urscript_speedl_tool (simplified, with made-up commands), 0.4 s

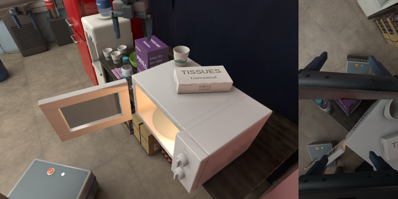R -65 281 644, 0 100 0, 98 0 -22, 110. L -748 401 1091, 0 100 0, 98 0 -22, 110. Camera 1393, -2 69 73, 100 2 0

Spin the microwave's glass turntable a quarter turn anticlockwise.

right: speedl(in_tool([0.000, -0.001, -0.022, 0.00, 0.00, 0.00]), a=5)
right: rq_move(0)
left: speedl(in_tool([-0.001, -0.002, -0.023, 0.00, 0.00, 0.00]), a=5)
left: rq_move(0)
